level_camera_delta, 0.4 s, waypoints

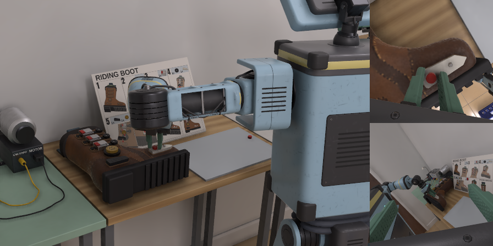R 578 492 1896, -99 7 -14, -11 35 93, 110. L -55 840 1636, 5 96 28, 99 -1 -17, 22. Base. Camera 978, 2 42 91, 100 -5 0

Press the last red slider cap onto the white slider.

R500501500500500500500 L504479503500500500508 B500500500
